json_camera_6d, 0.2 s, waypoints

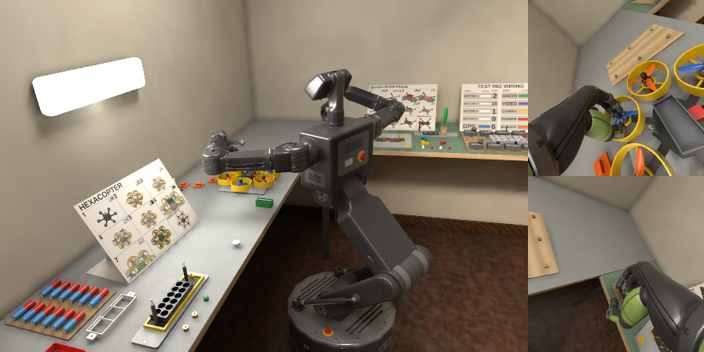R 344 -294 2090, 7 91 40, -37 -35 86, 11, tips 17 29 106, 18 65 108, 6 44 74, -10 40 66, -21 39 59. L -147 -49 1932, 9 89 45, -26 46 -85, 18, tips 15 -32 125, 25 -65 126, 5 -64 126, -10 -40 66, -22 -39 60. Base. Camera 1590, -8 -92 -39
{"right": {"position": [0.344, -0.294, 2.090], "rotation": [-0.926, 0.206, -0.316, -0.371, -0.348, 0.861], "gripper": 0.011, "thumb": [0.017, 0.029, 0.106], "index": [0.018, 0.065, 0.108], "middle": [0.006, 0.044, 0.074], "ring": [-0.010, 0.040, 0.066], "little": [-0.021, 0.039, 0.059]}, "left": {"position": [-0.147, -0.049, 1.932], "rotation": [0.961, 0.046, -0.274, -0.264, 0.461, -0.847], "gripper": 0.018, "thumb": [0.015, -0.032, 0.125], "index": [0.025, -0.065, 0.126], "middle": [0.005, -0.064, 0.126], "ring": [-0.010, -0.040, 0.066], "little": [-0.022, -0.039, 0.060]}, "base": [0.000, 0.000, 0.000]}

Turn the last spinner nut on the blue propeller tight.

{"right": {"position": [0.342, -0.294, 2.090], "rotation": [-0.926, 0.206, -0.316, -0.371, -0.348, 0.861], "gripper": 0.010, "thumb": [0.017, 0.029, 0.106], "index": [0.017, 0.065, 0.108], "middle": [0.006, 0.044, 0.073], "ring": [-0.010, 0.040, 0.066], "little": [-0.021, 0.039, 0.059]}, "left": {"position": [-0.134, -0.047, 1.927], "rotation": [0.957, 0.041, -0.286, -0.273, 0.457, -0.847], "gripper": 0.013, "thumb": [0.015, -0.032, 0.124], "index": [0.024, -0.058, 0.124], "middle": [0.006, -0.062, 0.125], "ring": [-0.010, -0.040, 0.066], "little": [-0.021, -0.039, 0.060]}, "base": [0.000, 0.000, 0.001]}
